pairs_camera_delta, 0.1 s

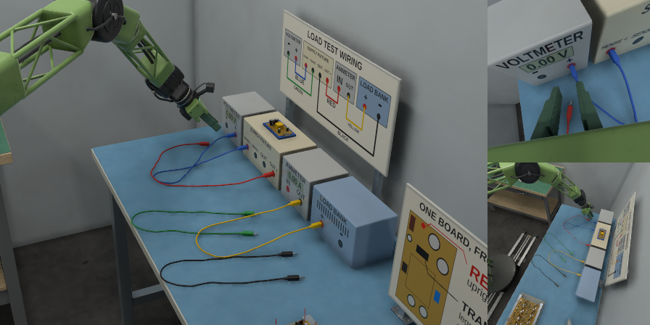R -82 -111 2080, 62 56 55, 31 48 -82, 27. Base. Camera 1015, 2 -87 -50

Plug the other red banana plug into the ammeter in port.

position x=-33 y=+2 z=+4 rotation rx=-0.1 ry=+7.2 rz=+4.2 grip=+1 | base forward=+0 left=+0 turn_left=+0.0
